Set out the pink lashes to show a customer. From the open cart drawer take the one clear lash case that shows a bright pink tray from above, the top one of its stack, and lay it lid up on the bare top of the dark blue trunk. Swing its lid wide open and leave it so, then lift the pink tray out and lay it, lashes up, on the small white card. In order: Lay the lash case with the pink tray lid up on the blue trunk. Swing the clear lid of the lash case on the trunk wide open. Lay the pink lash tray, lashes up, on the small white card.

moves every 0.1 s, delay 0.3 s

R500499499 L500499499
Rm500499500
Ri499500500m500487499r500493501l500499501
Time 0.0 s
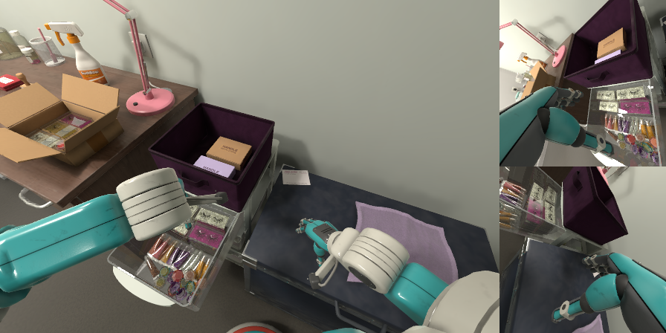C549 R532608288500600500462500592064t510492581i514569582m503570583r492570580l481569568e576570232 L471584297500600500539500408064t510508581i514431582m503430583r492430580l481431568e432554253

Ri497500500m500471490r500472496l501484505
Ri496500500m501463475r501461481l504464497 L499500498
Rm501473472r502466465l505459479
Rm501488479r501483468l503474470
Rr501496482l501492476
Rm501499495r500500494l500500488
Rt500501500i500499500m500500496
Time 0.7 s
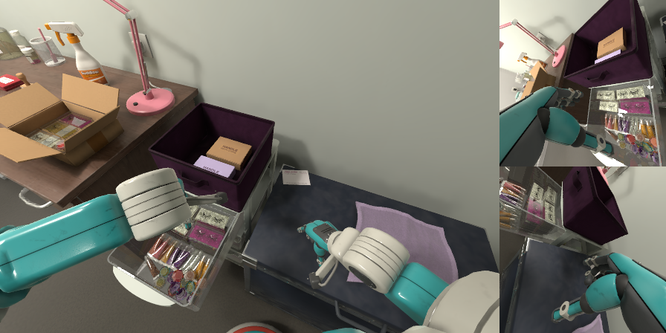C549 R532607288500600500462500592048t510492581i510569582m504530555r493526550l486525552e576570232 L471584297500600500539500408064t510508581i514431582m503430583r492430580l481431568e432554253

R488498501500504500500t500507502i500496502 L489499493
R469496505500510501500t500522502i500481503m500500498r500500498l501500498 L473499484
R456494507501514502500t500509502i500491502r500500499l500501499 L461500477
R452492508501515502500t501516501i501483501m500500498r500500498l500500499 L458500475
R452492508500515502500t501521497i502479496m500500498r500500498l500500498 L459499475
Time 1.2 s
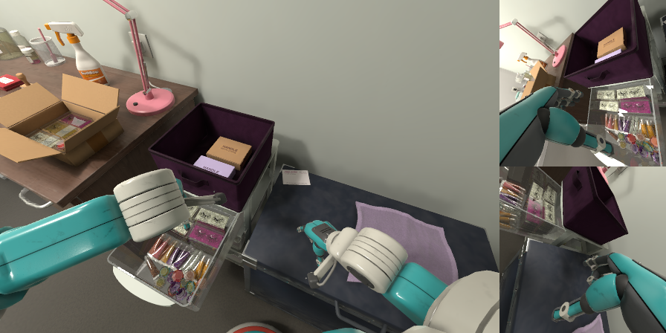C549 R526607289499600499468500595037t510499583i510563584m504529549r493526544l486525540e570577234 L466584294500600500538500408064t510508581i514431582m503430583r492430580l481431568e428553248

R453492508500515502500t501520497i501483496m500500498l501500498e446518523 L460499476
R453492507500515503500t499486498i499517498m500500502r500500501l500500501e454509530 L460499476
R454493508500515503500t499474499i498529500l500500501e455504529 L460500476
R455493509500515502500t499475500i499525500e451499521 L460500476
R454492508500515502500t500488499r500500501l500500501e451493520 L459499475
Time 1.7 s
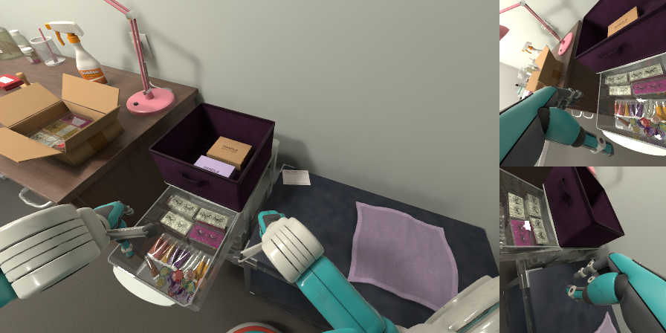C549 R500601295495600500496499600004t511521582i511540583m504529547r493526541l486526538e542587246 L443582282500600500538500408064t510508581i514431582m503430583r492430580l481431568e413546226

R454492507500515502500r500500501e457488525 L459499475
R455493508500515502500e460483529 L460499476
R455493509500515503500e461477528 L461499477
R455493509500515503500e459471525 L461499477
R467495506500511502500e469475517 L471499482
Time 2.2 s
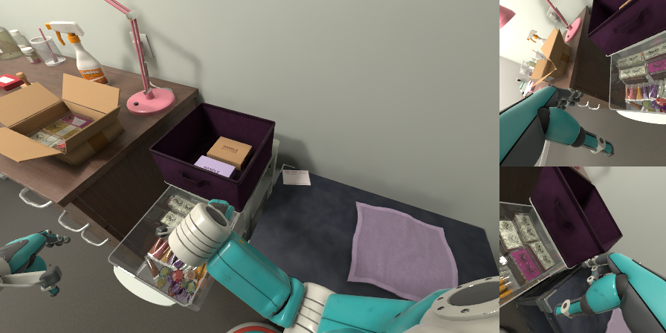C549 R477598299493600502521499598041t510497582i510565583m504529549r493526543l486525539e518583259 L423582271500600500538500408064t510508581i514431582m503430583r492430580l481431568e412536203

R486497502 L487499491
hold
hold
hold
hold
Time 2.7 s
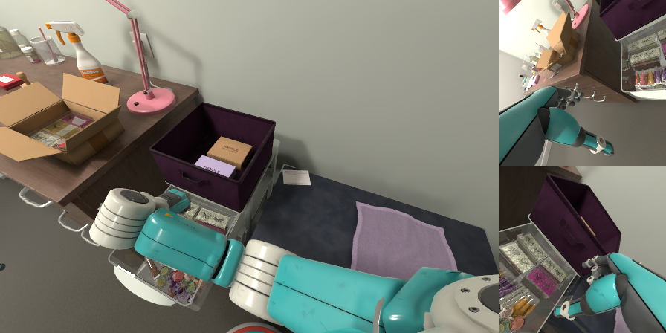C549 R459596302491599504538500592041t510496582i510565583m504529549r493526544l486525540e504575266 L406583263500600500538500408064t510508581i514431582m503430583r492430580l481431568e412532194

hold
R503499499 L503500499
hold
L502499499
hold
hold
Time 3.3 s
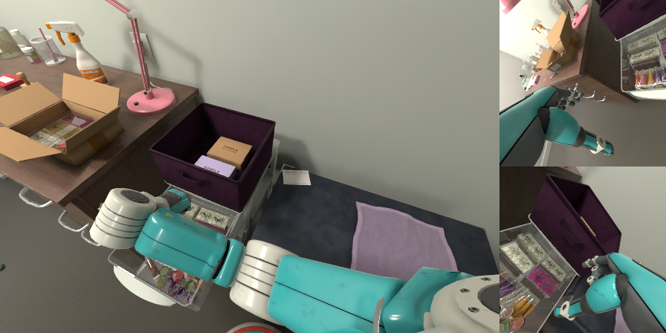C549 R459596302490599504538500592041t510496582i510565583m504529549r493526544l486525540e504575266 L407583263500600500538500408064t510508581i514431582m503430583r492430580l481431568e412532194

R501500499
R501503499e500501505 L501503499e499504502
R501508499e501505509 L501508499e499508502
R502513500e502510511 L502513500e499513503
R502518500e502515511 L502518500e499516503
R501522499e501518510 L501522499e499518504
R501525499500501500500e501519510 L501526499e498520504
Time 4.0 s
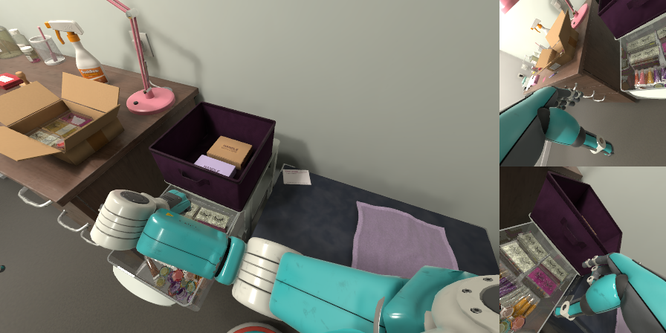C549 R459598302491599504538500592041t510496582i510565583m504529549r493526544l486525540e505577268 L407584263500600500538500408064t510508581i514431582m503430583r492430580l481431568e412534195

R501524499e501519509 L502524500500500500500e498521504
R502522500500500500500e501519508 L502522500e499520504
R501520499e500518508 L501520499e499518503
R501520499e500518508 L501520499e499519503
R501519499e500519507 L502519499e499519503
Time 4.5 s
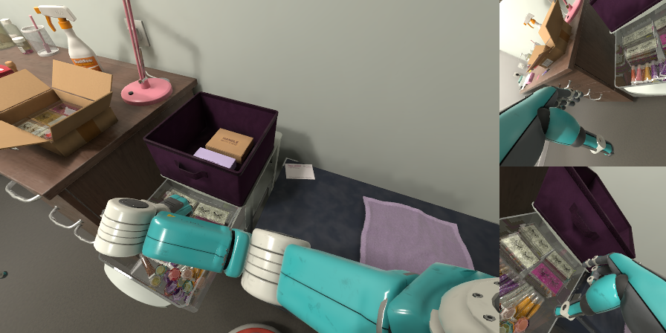C548 R461600302491600504539500592041t510496582i510565583m504529549r493526544l486525540e509576273 L409586263500600500538499408064t510508581i514431582m503430583r492430580l481431568e414533196

R501520500e500519507 L502520499e499519503
R502520500e500518508 L501520499e499518503
R502519500e500517509 L501519500e499518504
R501519499e499517509 L501519500e499518504
R500520499e500514513 L501520499e499518504
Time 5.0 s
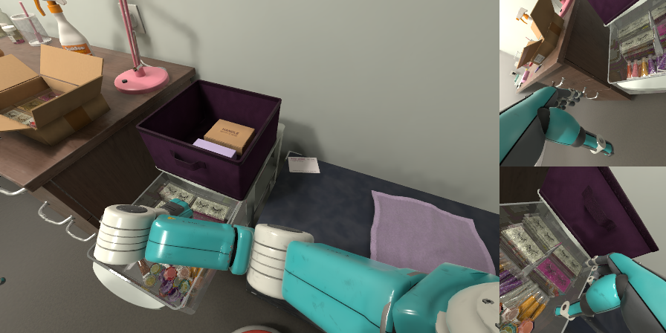C549 R464598294491600504538500592041t510496582i510565583m504529549r493526544l486525540e512572270 L411584255500600500539499408064t510508581i514431582m503430583r492430580l481431568e417527189

R501518499e500508520 L501519499e499517503
R502514500e500507520 L502515499e500514503
R502509500e499505514 L502509499e501510502
Re499501507 Le500504502
L501500499
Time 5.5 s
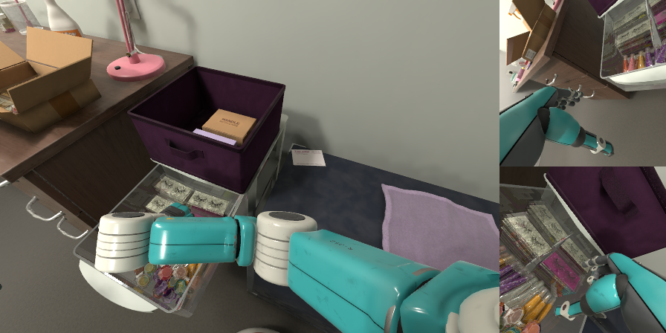C549 R465601293491600504538500592041t510496582i510565583m504529549r493526544l486525540e514572277 L413587254500600500539499408064t510508581i514431582m503430583r492430580l481431568e418528189

hold
hold
hold
R504510505
R506519510501500501500
